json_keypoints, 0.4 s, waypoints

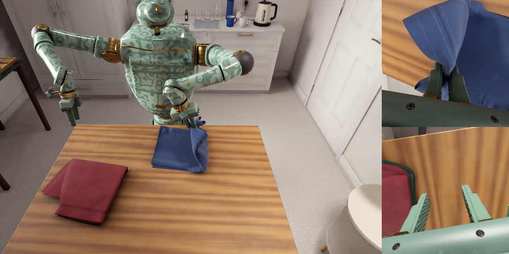R 426 -347 154, 14 0 -99, -97 -20 -14, 51. L 449 210 171, -2 38 -93, 2 -93 -38, 11. Base. Camera 1266 279 866, -76 -7 -64, -10 100 0
{"right": {"points": [408.8, -346.8, 272.6, 460.0, -340.3, 158.7, 391.4, -354.1, 148.9]}, "left": {"points": [450.6, 165.0, 281.6, 449.1, 196.1, 164.8, 448.4, 224.4, 176.3]}, "base": [0.0, 0.0, 0.000]}

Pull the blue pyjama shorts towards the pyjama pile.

{"right": {"points": [408.8, -347.0, 272.6, 460.0, -340.4, 158.7, 391.4, -354.2, 148.9]}, "left": {"points": [451.5, 3.2, 163.9, 448.2, 79.4, 70.3, 447.9, 98.0, 89.2]}, "base": [0.0, -0.1, 0.000]}
